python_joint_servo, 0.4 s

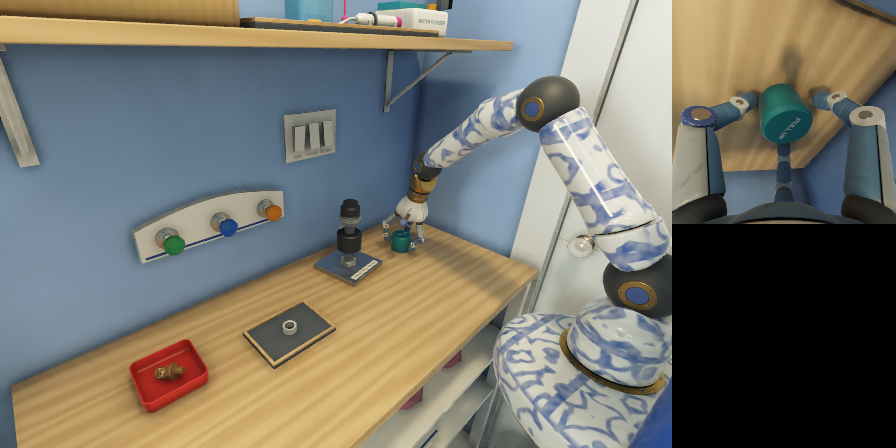R joints -9 35 -9 96 9 35 -7, 613 20 38, 25 1 -97, 97 3 25, 72, tips 0 -43 147, 38 22 147, -38 22 147. Torso joints 503. Camera -77 687 552, 76 -47 -45, -52 -85 2
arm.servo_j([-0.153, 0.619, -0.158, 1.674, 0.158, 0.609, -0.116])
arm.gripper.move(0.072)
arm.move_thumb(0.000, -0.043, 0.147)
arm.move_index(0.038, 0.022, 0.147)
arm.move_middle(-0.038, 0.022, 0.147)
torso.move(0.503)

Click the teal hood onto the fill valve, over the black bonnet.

arm.servo_j([-0.152, 0.621, -0.157, 1.675, 0.159, 0.605, -0.117])
arm.gripper.move(0.041)
arm.move_thumb(0.000, -0.026, 0.145)
arm.move_index(0.023, 0.013, 0.144)
arm.move_middle(-0.022, 0.013, 0.144)
